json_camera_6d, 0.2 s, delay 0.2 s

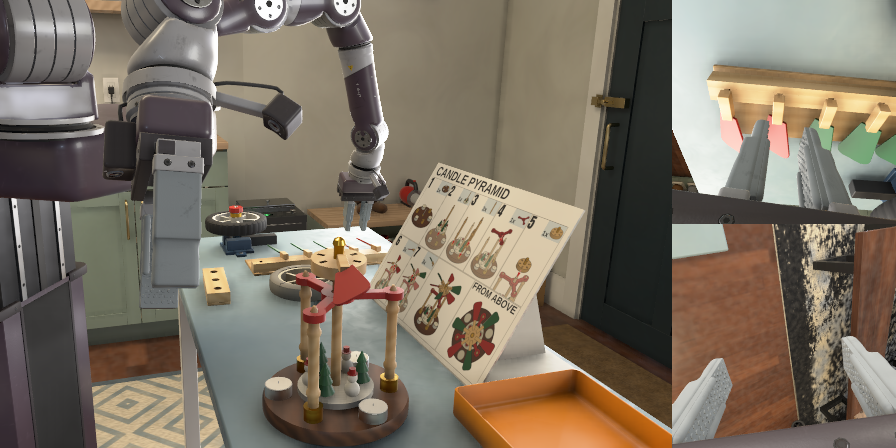R -120 41 440, 5 97 -25, 36 -25 -90, 94. L 43 -1 1416, -12 85 52, -97 2 -25, 27. Base. Camera 459, 2 -97 -26
{"right": {"position": [-0.120, 0.041, 0.440], "rotation": [0.933, 0.047, 0.357, 0.357, -0.252, -0.899], "gripper": 0.094}, "left": {"position": [0.043, -0.001, 1.416], "rotation": [0.222, 0.534, -0.816, -0.968, 0.017, -0.252], "gripper": 0.027}, "base": [0.000, 0.000, 0.000]}

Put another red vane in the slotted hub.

{"right": {"position": [-0.120, 0.042, 0.440], "rotation": [0.933, 0.047, 0.357, 0.357, -0.251, -0.900], "gripper": 0.094}, "left": {"position": [0.045, 0.018, 1.440], "rotation": [0.302, 0.544, -0.783, -0.945, 0.061, -0.322], "gripper": 0.027}, "base": [0.000, 0.000, -0.001]}
